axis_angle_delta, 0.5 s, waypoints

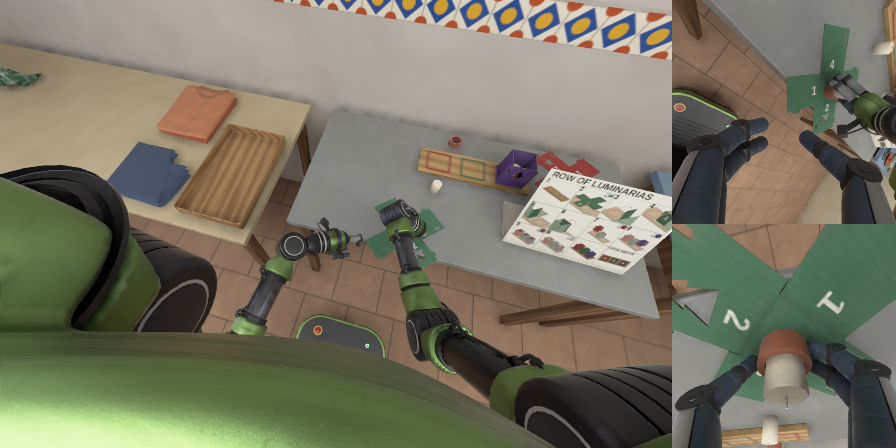R 561 -138 27, 34 -5 -94, 12 99 0, 51, tips 0 -35 146, 12 34 147, -12 34 147. L 391 49 139, 30 -44 -85, 48 -70 53, 33, tips 0 25 145, 12 -25 146, -12 -24 147. Base. Camera 93 17 908, 43 12 -90, 27 -96 0

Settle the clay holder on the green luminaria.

right position: -0.1 0.0 -0.1; gripper: 3.4; thumb: 0.0 1.1 -0.2; index: 0.0 -0.8 -0.1; middle: 0.0 -0.8 -0.1
left position: 0.0 0.0 0.0; gripper: 3.3; thumb: 0.0 0.0 0.0; index: 0.0 0.0 0.0; middle: 0.0 0.0 0.0
base: 0.0 0.0 0.0
